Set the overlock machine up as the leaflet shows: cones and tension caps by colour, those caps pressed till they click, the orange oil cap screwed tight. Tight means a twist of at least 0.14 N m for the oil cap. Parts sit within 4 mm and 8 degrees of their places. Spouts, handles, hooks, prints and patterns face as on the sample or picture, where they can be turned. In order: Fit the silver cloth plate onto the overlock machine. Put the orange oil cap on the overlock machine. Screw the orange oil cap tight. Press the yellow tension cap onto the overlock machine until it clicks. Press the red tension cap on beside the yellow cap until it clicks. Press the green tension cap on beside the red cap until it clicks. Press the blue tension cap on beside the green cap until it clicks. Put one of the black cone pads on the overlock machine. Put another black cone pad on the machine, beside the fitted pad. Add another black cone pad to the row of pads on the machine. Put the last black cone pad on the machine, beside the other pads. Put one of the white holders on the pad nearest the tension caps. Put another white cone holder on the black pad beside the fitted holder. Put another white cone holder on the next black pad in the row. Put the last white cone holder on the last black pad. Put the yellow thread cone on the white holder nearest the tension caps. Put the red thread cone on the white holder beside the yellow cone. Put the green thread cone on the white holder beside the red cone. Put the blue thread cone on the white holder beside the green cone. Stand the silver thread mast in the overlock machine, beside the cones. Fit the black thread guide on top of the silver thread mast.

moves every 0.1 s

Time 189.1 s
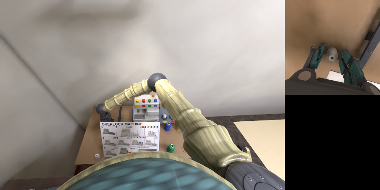C547 R424729370500600500600500505054e524604369 E487546

R501504500
hold
hold
R500500500500500500465
hold
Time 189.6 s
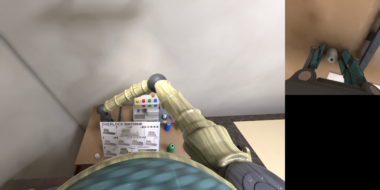C547 R424730370500600500600500505052e524605369 E487546

hold
hold
hold
hold
R499494499
R500485499
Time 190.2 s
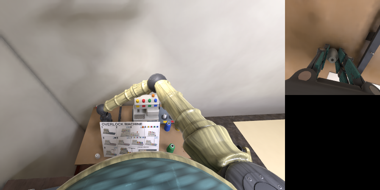C547 R424729370500600500600500505028e524604369 E487546

R503473499
R507461498
R510453497
R512449497
R516449496
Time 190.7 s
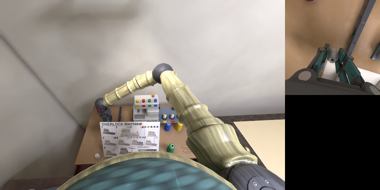C547 R428708369499600501600501505028e531588373 E487546

R520450495e528466506
R528455494
R538465493
R546474492
R551484492
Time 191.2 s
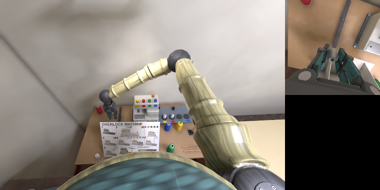C547 R445686365499600501600501505028e551572375 E487546

R554491493
R555495494e552492496
R555497495e552494494
R555499496e550494491
R555499498e551493489
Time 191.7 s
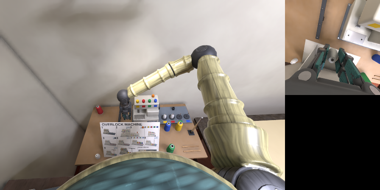C547 R475683362499600500600501505028e580566372 E487546

R555500499e553496486
R555500501e554497483
R555502502
R554500505
R554501506
